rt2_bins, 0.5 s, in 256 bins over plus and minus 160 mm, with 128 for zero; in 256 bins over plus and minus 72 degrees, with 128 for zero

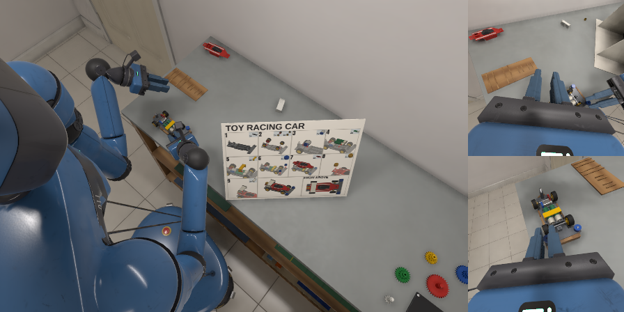R 329 248 50, 2 83 -56, 100 -3 1, 13. L 406 390 150, 74 -35 -57, -42 -91 0, 21. Base. Camera 194 -320 1002, 25 35 -90, 79 -61 -2

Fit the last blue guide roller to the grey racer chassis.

0 128 128 123 128 128 128 254 128 128 128 128 128 128 197 128 128 128
